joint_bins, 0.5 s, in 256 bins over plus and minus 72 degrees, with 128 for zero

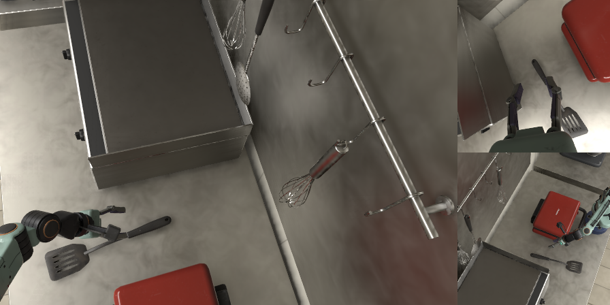R joints -49 27 -18 109 27 31 75, 398 123 208, 44 -33 -84, -80 -57 -20, 43. Camera 302 -80 1027, 41 9 -91, 47 -87 13

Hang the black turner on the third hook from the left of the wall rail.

117 166 132 129 142 101 130 118
